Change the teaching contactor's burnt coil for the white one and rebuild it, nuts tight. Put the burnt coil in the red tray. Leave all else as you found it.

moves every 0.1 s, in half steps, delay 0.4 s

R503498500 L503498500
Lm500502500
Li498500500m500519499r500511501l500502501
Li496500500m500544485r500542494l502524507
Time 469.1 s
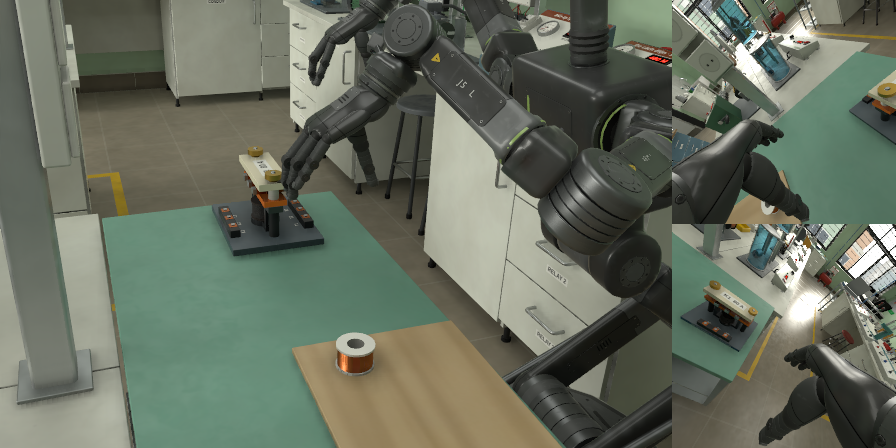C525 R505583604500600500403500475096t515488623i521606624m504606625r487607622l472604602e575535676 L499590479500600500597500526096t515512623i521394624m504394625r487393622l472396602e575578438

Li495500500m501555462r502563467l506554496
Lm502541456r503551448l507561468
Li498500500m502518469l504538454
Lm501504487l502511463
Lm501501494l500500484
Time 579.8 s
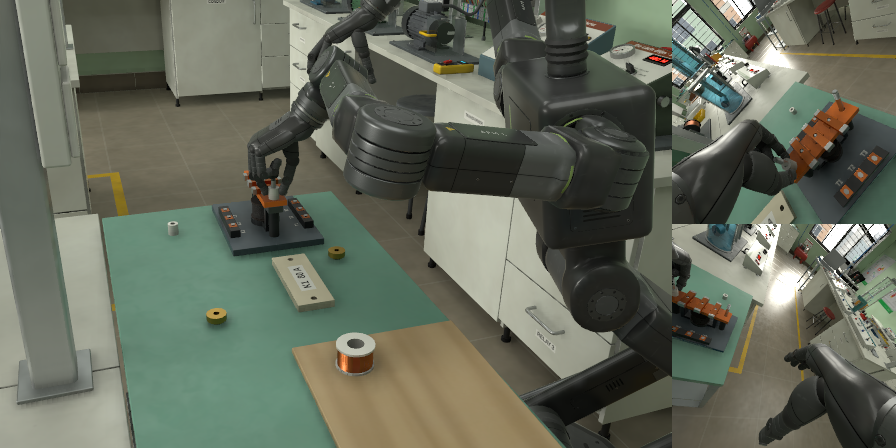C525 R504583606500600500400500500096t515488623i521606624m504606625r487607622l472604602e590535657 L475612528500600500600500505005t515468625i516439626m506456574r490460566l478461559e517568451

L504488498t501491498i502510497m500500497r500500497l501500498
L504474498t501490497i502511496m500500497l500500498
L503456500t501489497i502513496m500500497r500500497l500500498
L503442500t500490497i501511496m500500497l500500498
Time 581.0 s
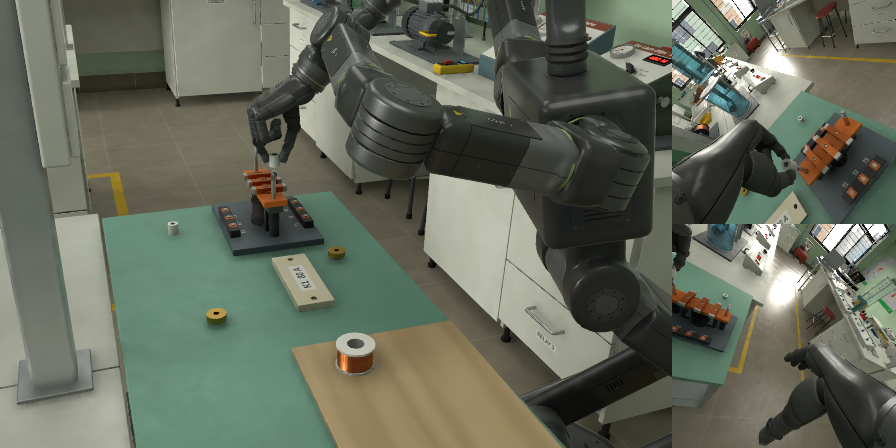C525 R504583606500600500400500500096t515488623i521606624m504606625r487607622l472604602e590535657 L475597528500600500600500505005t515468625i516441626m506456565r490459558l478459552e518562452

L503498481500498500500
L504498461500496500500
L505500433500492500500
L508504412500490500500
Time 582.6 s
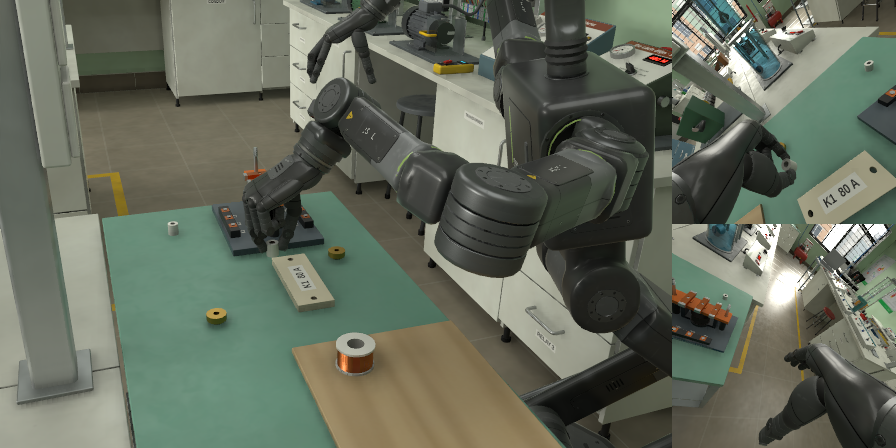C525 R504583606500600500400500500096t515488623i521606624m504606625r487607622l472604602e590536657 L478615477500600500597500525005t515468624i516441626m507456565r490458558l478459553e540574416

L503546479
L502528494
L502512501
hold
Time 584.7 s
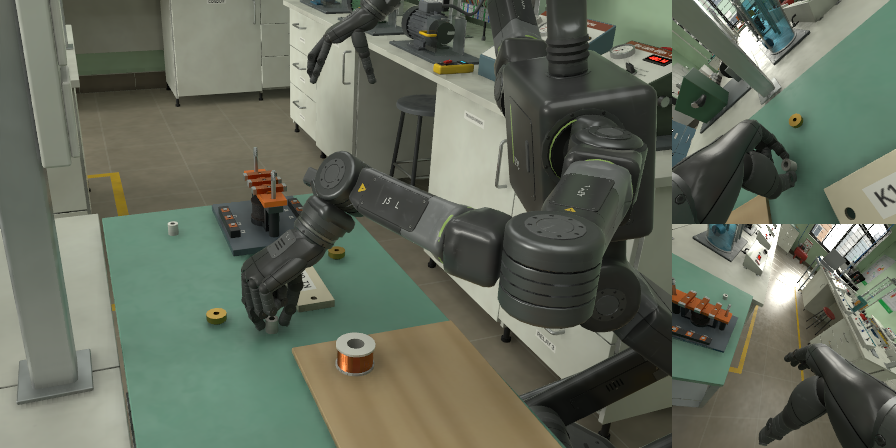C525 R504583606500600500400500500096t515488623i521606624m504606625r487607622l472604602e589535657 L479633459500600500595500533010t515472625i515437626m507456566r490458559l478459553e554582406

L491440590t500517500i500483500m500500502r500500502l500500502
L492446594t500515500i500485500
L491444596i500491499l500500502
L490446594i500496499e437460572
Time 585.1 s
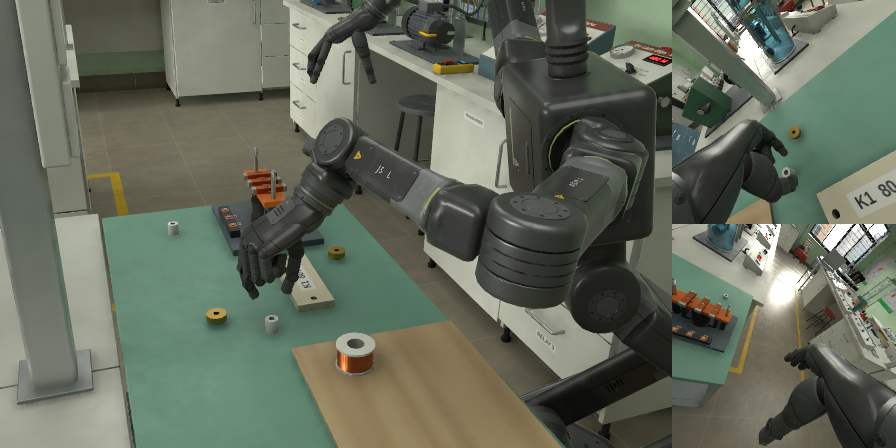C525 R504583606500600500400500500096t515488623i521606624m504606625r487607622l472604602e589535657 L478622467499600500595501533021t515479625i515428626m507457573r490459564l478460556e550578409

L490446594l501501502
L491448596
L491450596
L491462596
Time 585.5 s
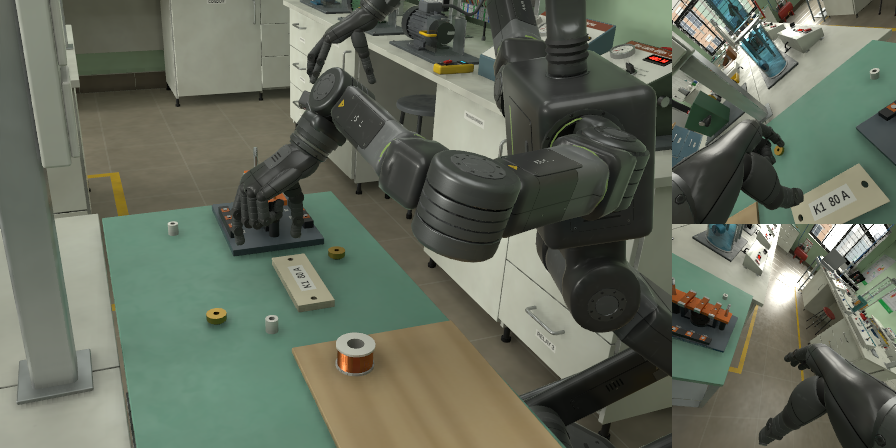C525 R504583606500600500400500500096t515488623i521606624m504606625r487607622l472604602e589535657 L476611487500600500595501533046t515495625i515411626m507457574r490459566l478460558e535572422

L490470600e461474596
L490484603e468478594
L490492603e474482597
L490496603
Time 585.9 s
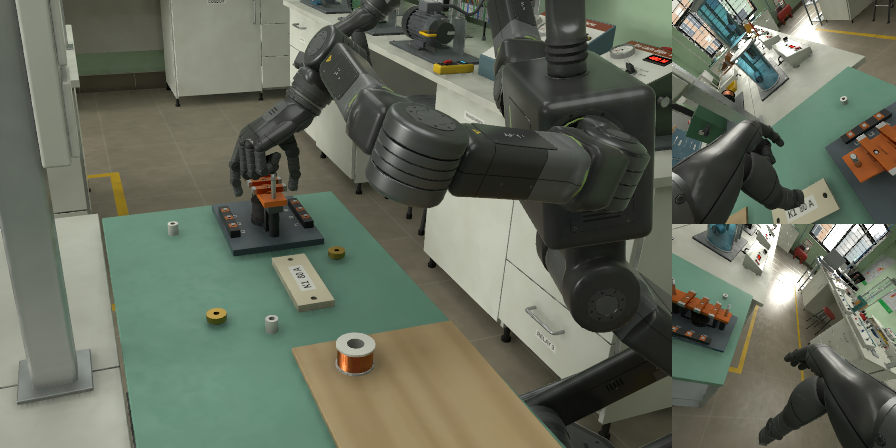C525 R504583606500600500400500500096t515488623i521606624m504606625r487607622l472604602e590535657 L474601507500600500595500533048t515496625i515410625m507457574r490459566l479461560e523565439

L491496596
L494498571
L497498543
L500498518
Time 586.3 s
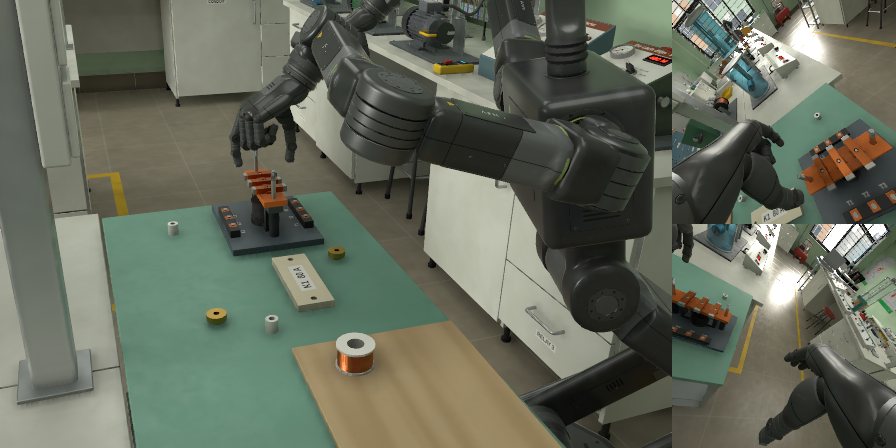C525 R504583606500600500400500500096t515488623i521606624m504606625r487607622l472604602e590535657 L471598532500600499595500533048t515496625i515410625m507457574r490459566l479461560e515560464

hold
hold
hold
hold
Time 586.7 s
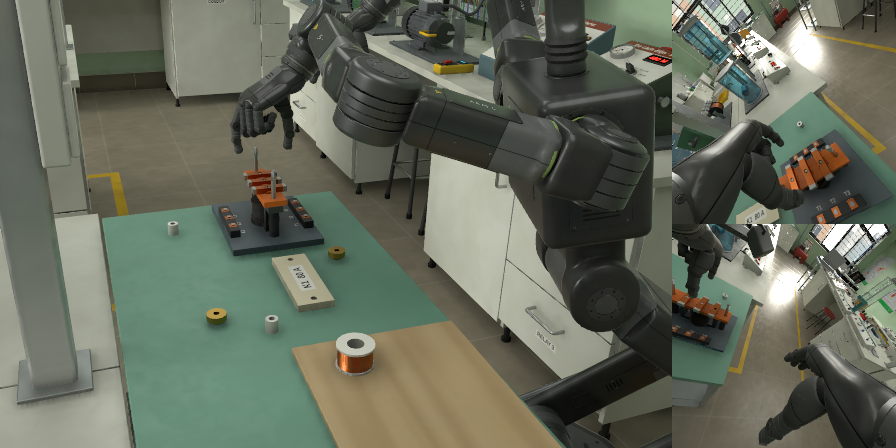C525 R504583606500600500400500500096t515488623i521606624m504606625r487607622l472604602e590535657 L470598544500600499595500533048t515496625i515410625m507457574r490459566l479461560e514560475

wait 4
L503510497
L503528497
L503550497501498498500
L503564497e493530496
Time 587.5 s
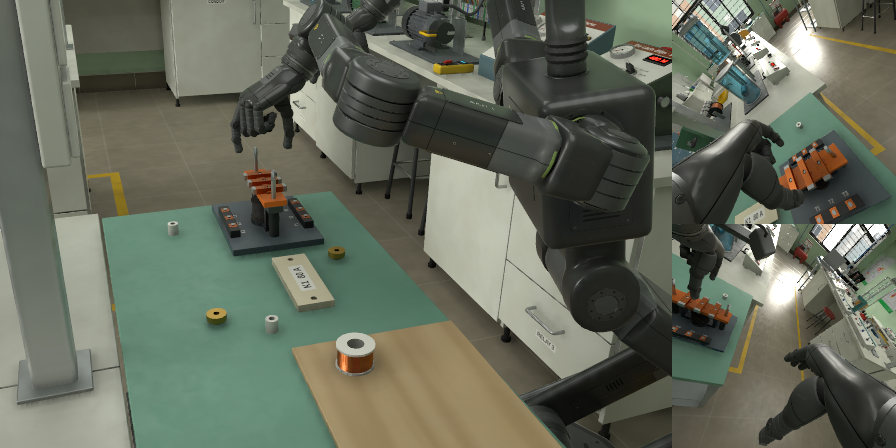C525 R504583606500600500400500500096t515488623i521606624m504606625r487607622l472604602e590535657 L470598544500600500595501533048t515496625i515410625m507457574r490459566l479461560e514560475

L503558497e494524498
L503538497t500498500i500504500
L501520498t500493500i500509500
L501508498t500489500i500513500
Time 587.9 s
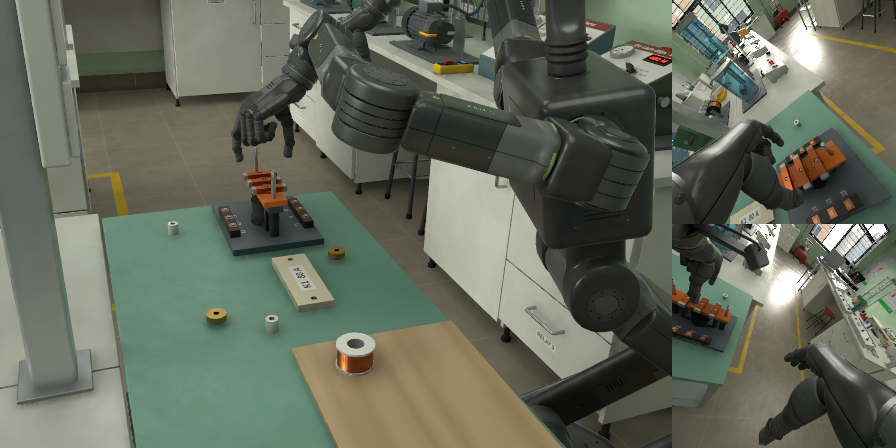C525 R504583606500600500400500500096t515488623i521606624m504606625r487607622l472604602e589535657 L470606543500600500594500533048t515496625i515410625m507457574r490459566l479461560e513565474

Lt500490500i500506500
L503500497t500501500i500502500
Lt501496500i501507500m500500499r500500499l500500499
Lt501490499i501513499m500500497r500500497l501500497
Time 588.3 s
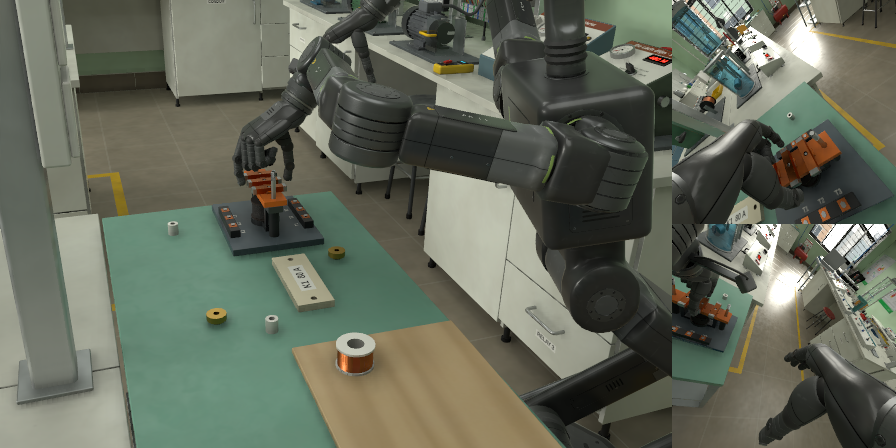C525 R504583606500600500400500500096t515488623i521606624m504606625r487607622l472604602e590535657 L470613543500600500594500533044t515494625i515414625m507457574r490459566l479461560e512567474

Lt500487499i501514499
L503498500t500485498i501516498m500500497r500500497l501499497
Lm500500497r499500497l500500497
Lm500500497
Lm500500497r500500497l500500498
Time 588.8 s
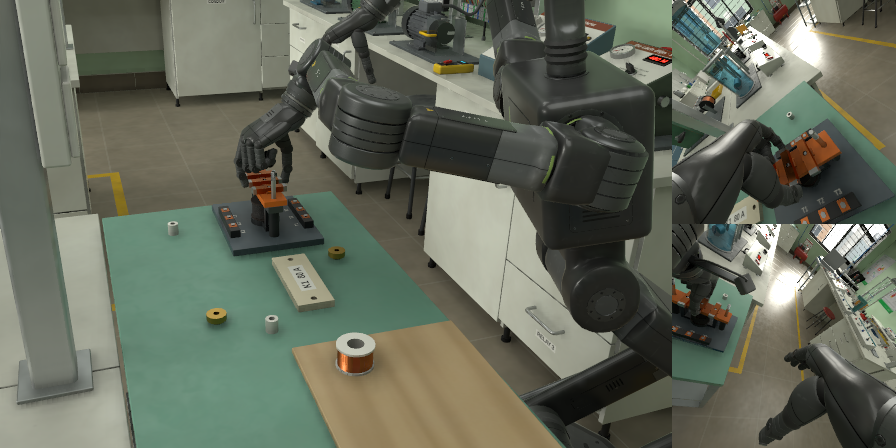C525 R504583606500600500400500500096t515488623i521606624m504606625r487607622l472604602e590535657 L470614543500600500594500533037t515490625i515420625m507456572r490459564l479461558e512568474

L503490497
L503476497m500500497r500499497l500499498
L501456498
L503438500m500500497l500499498
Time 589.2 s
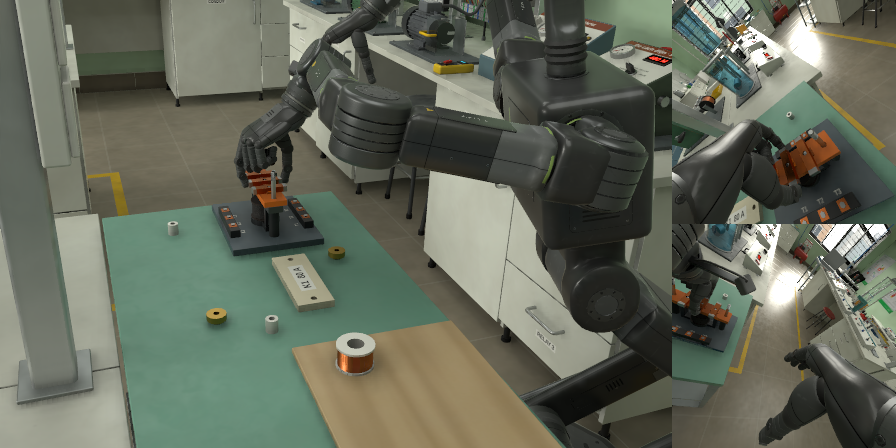C525 R504583606500600500400500500096t515488623i521606624m504606625r487607622l472604602e590535657 L470614543500600500594500533036t515489624i515420625m507456568r490460561l479461555e512568474

L503436500t501485499m500499498r500499498
L503446497
L501466496
L501484498m500499499r499499499l500499499
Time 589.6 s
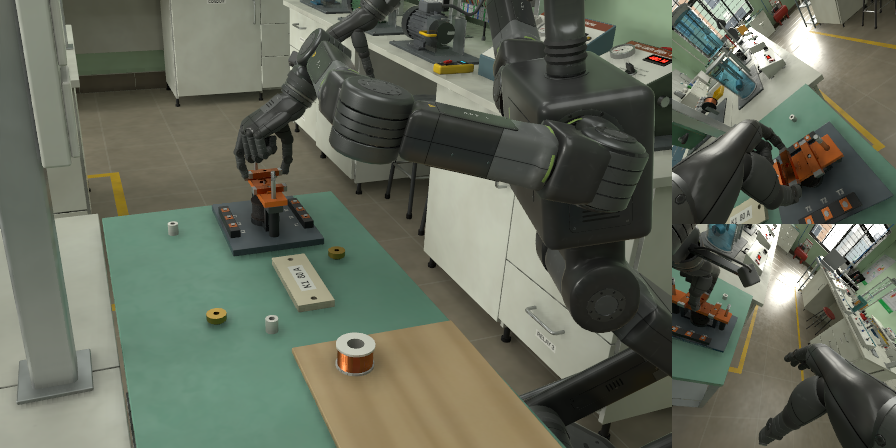C525 R504583606500600500400500500096t515488623i521606624m504606625r487607622l472604602e590535657 L470608543500600500594500533036t515490624i515420625m507456565r490459558l479460552e512566474

L501494498
hold
hold
hold
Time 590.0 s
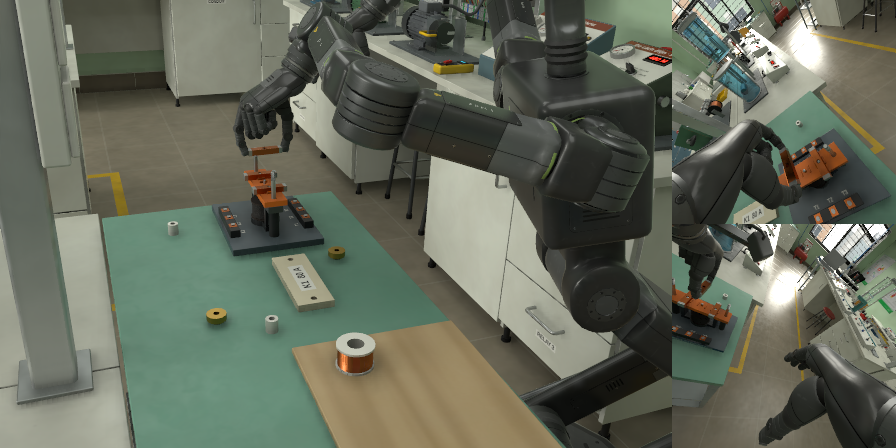C525 R504583606500600500400500500096t515488623i521606624m504606625r487607622l472604602e590535657 L470599543500600500594500533037t515490624i515420625m507455564r490458556l478459551e514561475

L488498489
L470498482e501500493
L443500469e502498489
L423502457
L414520452
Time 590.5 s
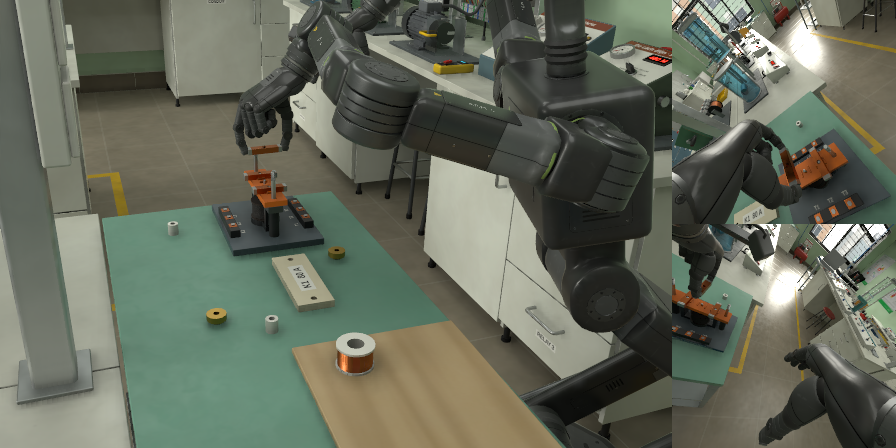C525 R504583606500600500400500500096t515488623i521606624m504606625r487607622l472604602e590535657 L470599543500600500594500533037t515490624i515420625m507455563r489457556l478458550e514561475

L417544455
L428566461
L437580466500500503500
L443586469
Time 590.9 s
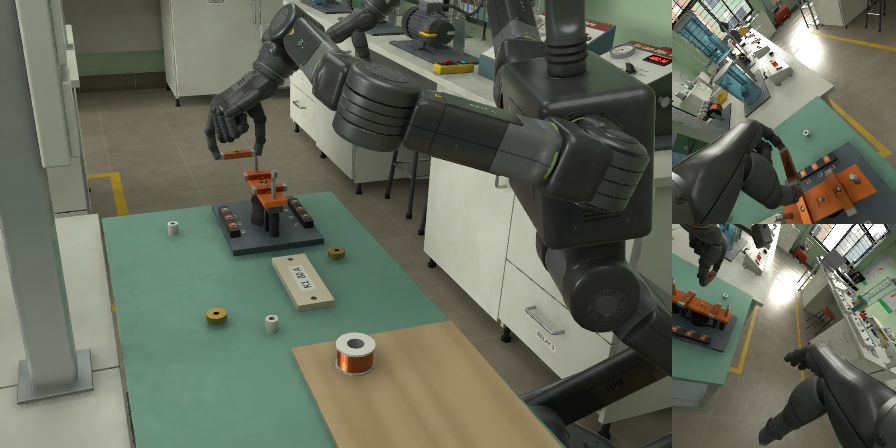C525 R504583606500600500400500500096t515488623i521606624m504606625r487607622l472604602e590535657 L456599536501600500594499534037t515490624i515420625m507455563r489457556l478458550e514561473

L447586470e493546508
L460584476e495542509
L475578486e498540506
L491556495
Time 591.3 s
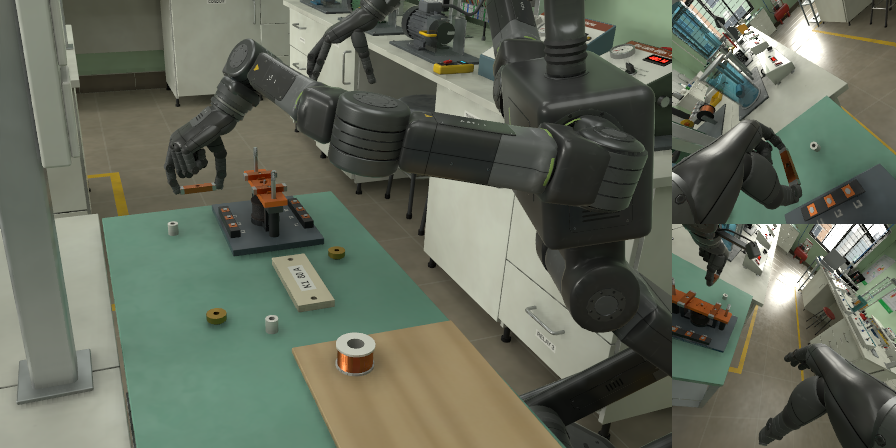C525 R504583606500600500400500500096t515488623i521606624m504606625r487607622l472604602e590535657 L441614529501600500594500533037t515490624i515420625m507455563r489457556l478458550e512570473

L497532497
L501512498
hold
hold
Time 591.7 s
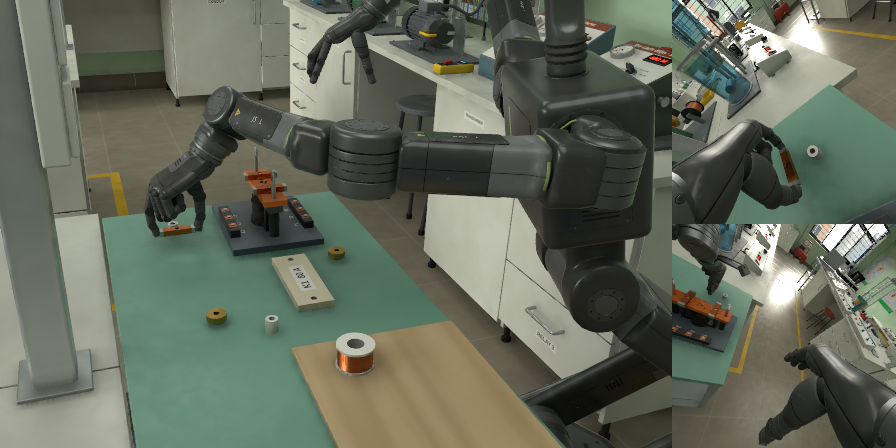C525 R504583606500600500400500500096t515488623i521606624m504606625r487607622l472604602e590535657 L433631525500600500594500533037t515490624i515420625m507455563r489457556l478458550e511579474

hold
Lt500492500i501508500
L503498497t500499500i500500501
Lt500501500i500499500
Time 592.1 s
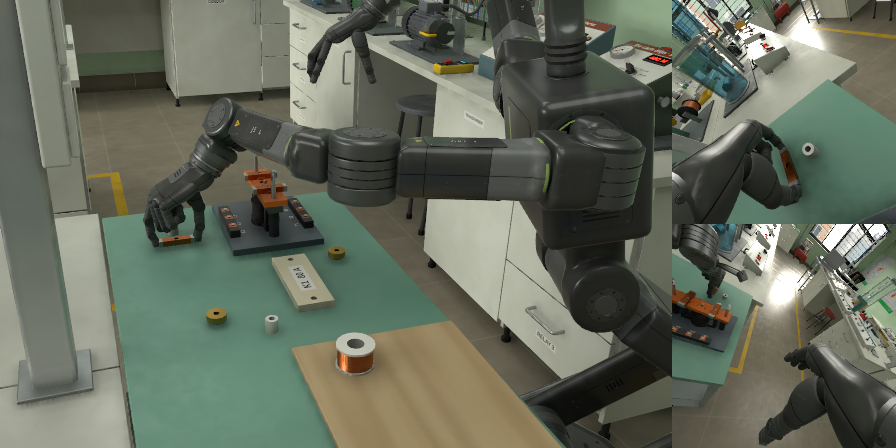C525 R504583606500600500400500500096t515488623i521606624m504606625r487607622l472604602e590535657 L433634525500600500594500533037t515490624i515420625m507455563r489457556l478458550e511581474

L501500498500498500500t500501500i500498500
Lt500502500i500498499
L503496500t500502500i500497500
L503484497t500506500i500491500m500501504r500500503l500501503
L504466498t500497500i500502500m500502512r501502511l501503509
L515438505t500495500i500503500
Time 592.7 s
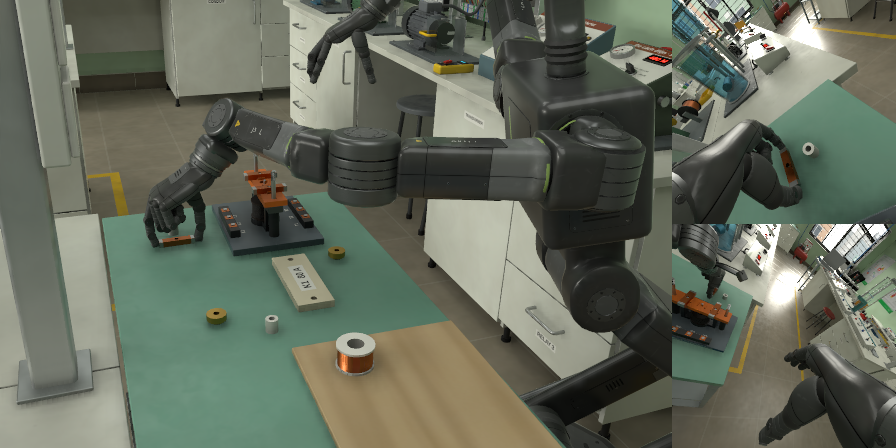C525 R504583606500600500400500500096t515488623i521606624m504606625r487607622l472604602e590535657 L433634524500600500594500534040t515492624i515418626m507455563r489457556l478458550e511581474

L529418512t500495500i500503500l501501506
L544408520t500496500i500504500e505448497
L556410524t500496500
L559412527t501498500i501503500m500500499r500500499
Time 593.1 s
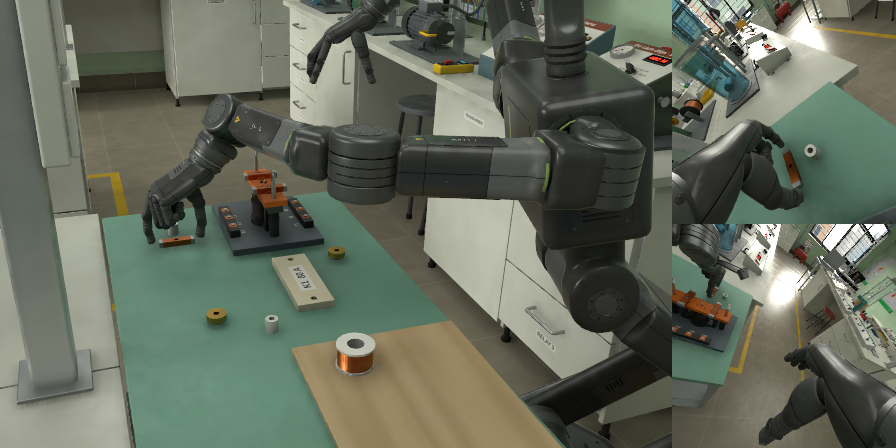C525 R504583606500600500400500500096t515488623i521606624m504606625r487607622l472604602e590535657 L433631525500600500594500534046t515495624i515413626m507456567r490458559l478460554e511580474

L560418528500502500500t501491499i501508499m500500497r500500497l500500498
L569430533t501500500i500501500m499500500r499500500l500500499
L582444540t499500500i500499500m500500501r500500501l500500501e509462508
L588468542t500503500l500500501e507470514
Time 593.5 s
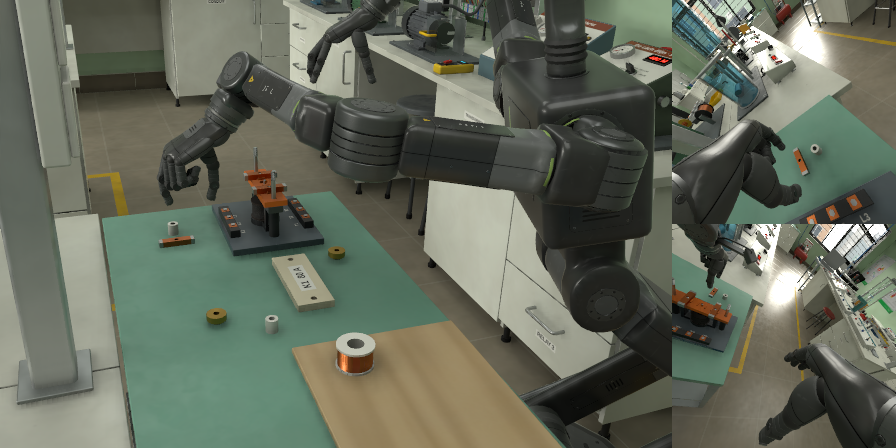C525 R504583606500600500400500500096t515488623i521606624m504606625r487607622l472604602e590535657 L441614529499600500594501534035t514488624i515419626m507457575r490459566l479461560e512570472

L586486541i500498500e504480517
L566498531
L544498520
L520498507
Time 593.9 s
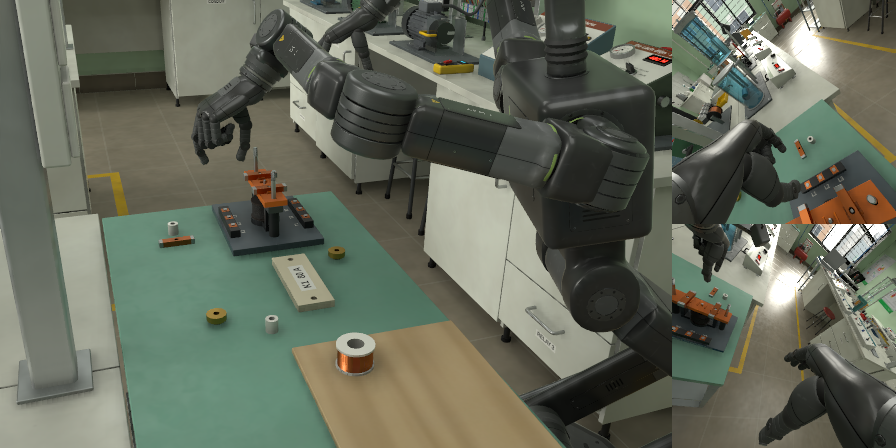C525 R504583606500600500400500500096t515488623i521606624m504606625r487607622l472604602e590535657 L455599536499600500594501533031t515485624i515422625m506457574r490460566l479461559e513562473

hold
hold
hold
hold
